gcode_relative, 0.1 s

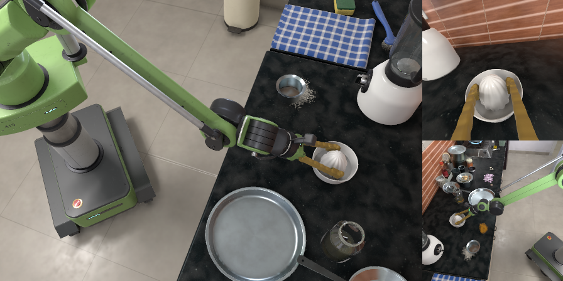R 761 784 876, 39 76 -52, 89 -46 0, 63. Camera 1018 339 1768, -46 16 -87, 41 91 -6

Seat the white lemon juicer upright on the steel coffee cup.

G91 G1 X-1.0 Y0.8 Z1.8 A0.0 B0.0 C0.0 S54.0
